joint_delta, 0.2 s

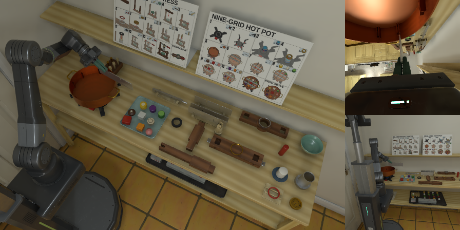R joints -22 49 73 -48 93 -47, 608 -1 246, -9 -84 -53, 99 -11 0, 2. Torso joints 441. Base. Camera -94 -762 1336, 48 24 -85, 45 -89 0

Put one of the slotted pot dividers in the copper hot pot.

R436505482516527507498 B500500500
